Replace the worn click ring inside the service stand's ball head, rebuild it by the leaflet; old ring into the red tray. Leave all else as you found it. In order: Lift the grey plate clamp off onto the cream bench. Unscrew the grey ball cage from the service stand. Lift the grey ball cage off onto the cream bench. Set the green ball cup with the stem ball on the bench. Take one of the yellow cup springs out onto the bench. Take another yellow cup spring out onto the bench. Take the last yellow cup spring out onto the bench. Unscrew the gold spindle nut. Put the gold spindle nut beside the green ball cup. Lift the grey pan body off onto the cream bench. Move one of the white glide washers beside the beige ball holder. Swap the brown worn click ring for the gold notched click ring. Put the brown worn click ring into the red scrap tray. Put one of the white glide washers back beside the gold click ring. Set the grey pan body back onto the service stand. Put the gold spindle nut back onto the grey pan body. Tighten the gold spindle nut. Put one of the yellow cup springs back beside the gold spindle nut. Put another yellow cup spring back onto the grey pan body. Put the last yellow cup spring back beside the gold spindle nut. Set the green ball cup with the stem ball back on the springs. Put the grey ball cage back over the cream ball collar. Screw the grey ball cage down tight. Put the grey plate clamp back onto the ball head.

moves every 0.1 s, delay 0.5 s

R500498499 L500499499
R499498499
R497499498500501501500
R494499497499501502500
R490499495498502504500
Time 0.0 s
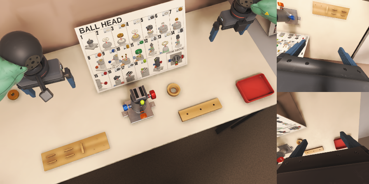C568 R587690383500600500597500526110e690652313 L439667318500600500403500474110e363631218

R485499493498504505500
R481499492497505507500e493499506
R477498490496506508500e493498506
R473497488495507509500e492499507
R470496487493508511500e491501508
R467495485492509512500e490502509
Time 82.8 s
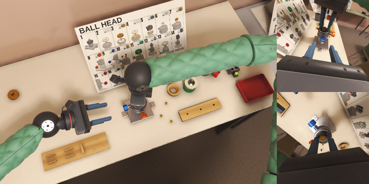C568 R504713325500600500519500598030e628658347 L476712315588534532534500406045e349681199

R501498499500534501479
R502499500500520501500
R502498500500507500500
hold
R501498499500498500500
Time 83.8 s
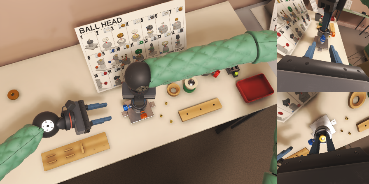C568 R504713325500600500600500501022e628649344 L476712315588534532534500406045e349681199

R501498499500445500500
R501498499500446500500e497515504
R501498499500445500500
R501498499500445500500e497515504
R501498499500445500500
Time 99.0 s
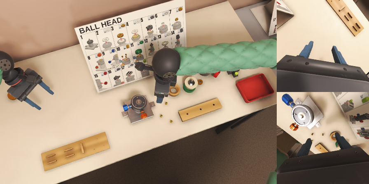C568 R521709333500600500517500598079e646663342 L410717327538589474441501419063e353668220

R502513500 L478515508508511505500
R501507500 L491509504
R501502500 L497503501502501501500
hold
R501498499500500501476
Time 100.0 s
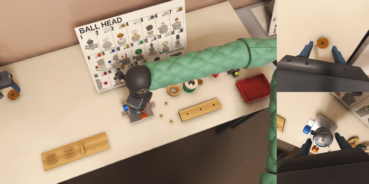C568 R504718325500600500542500591079e628664348 L370729340500600500406500466063e352672214

hold
R501499499500500500504
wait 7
L501497500
hold
hold
hold
R501491499
R501482499
R502476499
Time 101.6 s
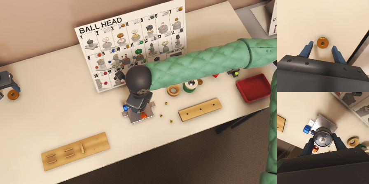C568 R504718325500600500542500591061e628664348 L370729340500600500406500466063e352672214

R504475500
R514478503e510492496
R526485507499500500500e524498494
R540492511e538506491 L502498499
R550498514e548510487
R553503514e550512484
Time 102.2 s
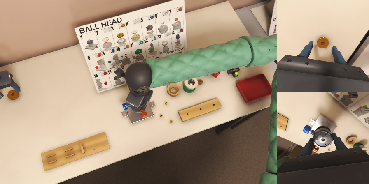C568 R504712325500600500542500591061e628662347 L370729340500600500406500466063e352672214

R552505514499500500500e550515482
R552506514e549514479
R551507514e548513477
R552507515499500500500e546515475
R552508514499500501500e544517473
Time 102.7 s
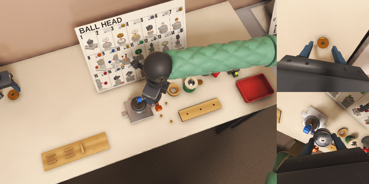C568 R520706329499600499542501591061e646660342 L370729340500600500406500466063e352671214

R552510514e542514471
R551510514
R550511514
R551513514499500500500
R550514514
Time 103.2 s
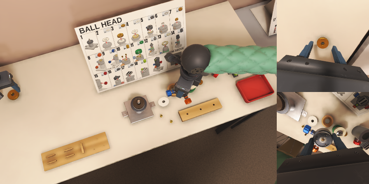C568 R548710338499600498542502591061e674667329 L370729340500600500406500466063e352672214

R548517514e528510470
R539523510
R529527507500500500500
R516526504
R505521501
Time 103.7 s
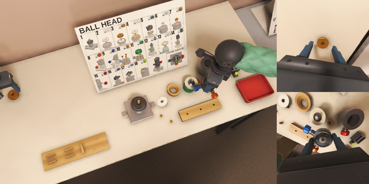C568 R576717346498600497542504591061e697675311 L370729340500600500406500466063e352672214

R500514500
R499508499
R500503499
R500500499500500500512
hold
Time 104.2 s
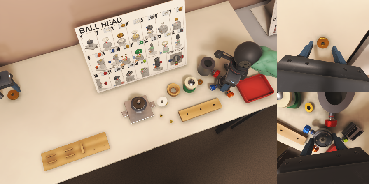C568 R595730351497600496542505591061e709681298 L370729340500600500406500466063e352672214

hold
hold
hold
hold
R501487499
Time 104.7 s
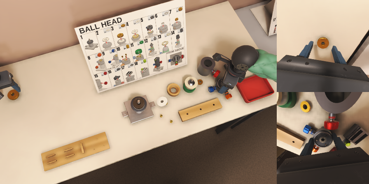C568 R595735351498600496542505591061e709682298 L370729340500600500406500466063e352672214

R498474498500501500500
R484467494500505500500e487488516
R467466490500508500500e478484527
R453471486501511500500
R446479483501514500489
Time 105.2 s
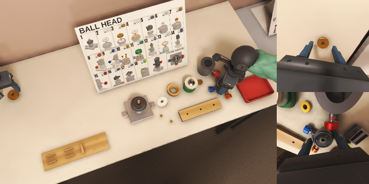C568 R594735351498600496542505591073e709682298 L370729340500600500406500466063e352672214

R442483482500515500500
R440484482500515499500e449486545
R442486482501515499500e448484541
R441486481501515500500e446483538
R443488482500514500500e444487535
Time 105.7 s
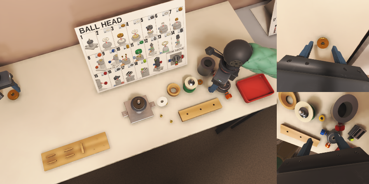C568 R579719347497600497554504584073e701676307 L370729340500600500406500466063e352672214

R442489482500515500500e440487533
R442491482500515500500e439487529
R443492482501515500500e437486525
R443494482501515500500e436488522
R447497483500513500500e439492518
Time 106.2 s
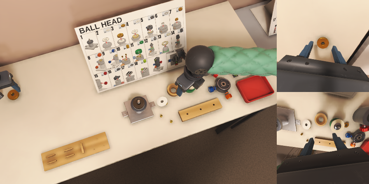C568 R546711337499600499576502565062e675667328 L370729340500600500406500466063e352672214

R460504487500510500500e453499513
R478509492500506501500e472504507
R492507496e488507504
hold
hold
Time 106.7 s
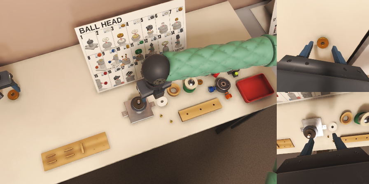C568 R513708327500600500591500541062e642658343 L370729340500600500406500466063e352672214

R501499499500500500500
hold
hold
hold
hold
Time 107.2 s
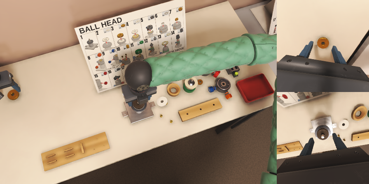C568 R504711325500600500594500534062e628657346 L370729340500600500406500466063e352672214

hold
R510492502500493500500
R520488506500483500500
R535497511500470500500
R547512514501459500500e544523491
R546528515500460500500e544531491
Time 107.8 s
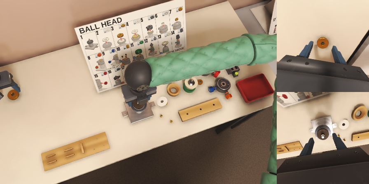C568 R504711325500600500594500534062e628657347 L370729340500600500406500466063e352672214

R539540512500466500500e536533491
R522538506500479500500
R510530502500491500500
R502516500
R502506500501500500500
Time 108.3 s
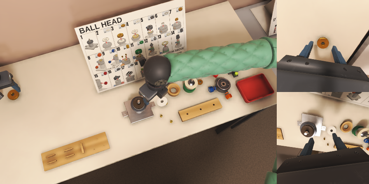C568 R520713330500600500566500575062e643662343 L370729340500600500406500466063e352672214

hold
hold
R501499499
hold
hold
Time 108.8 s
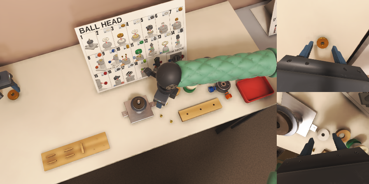C568 R528729333500600500544500590062e654674341 L370729340500600500406500466063e352672214

R501507499
R501515499
R501515499
R501511499500499500500
R501506499
R501501499500500500479
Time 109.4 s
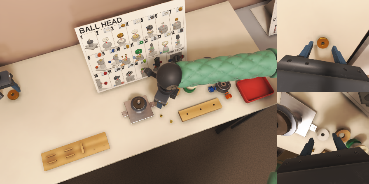C568 R529729333500600500544500590062e655674340 L370729340500600500406500466063e352672214

hold
hold
hold
hold
R501499500500500500497
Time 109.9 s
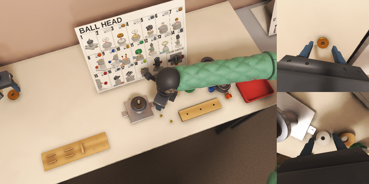C568 R529736333500600500543500590062e654678341 L370729340500600500406500466063e352672214

hold
R501499499
hold
R501498499
R501492499
R501484500
R500476502500503500500e496489501
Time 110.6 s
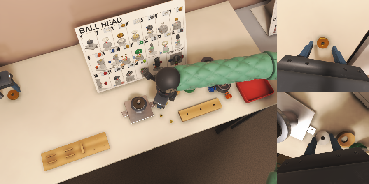C568 R529736333500600500544500590044e654678341 L370729340500600500406500466063e352672214

R499472505500507500500e496485501
R498479510500512500500
R498487514500516500500
R498493515500517500500
R498496515500517500500
R498498515500518500500
